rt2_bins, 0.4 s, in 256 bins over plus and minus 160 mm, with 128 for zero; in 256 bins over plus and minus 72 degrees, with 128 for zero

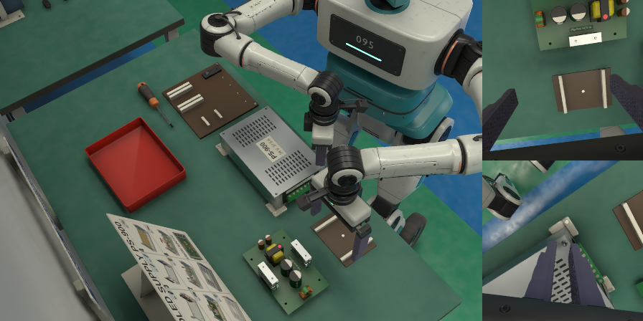R 336 21 104, 0 -1 -100, 84 55 -1, 18. L 519 192 168, 0 0 -100, -25 -97 0, 128. Base. Camera 1035 475 1267, -40 -43 -81, -65 75 -8

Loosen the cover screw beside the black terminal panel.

0 128 130 127 128 128 127 220 128 128 128 128 128 128 0 128 128 128
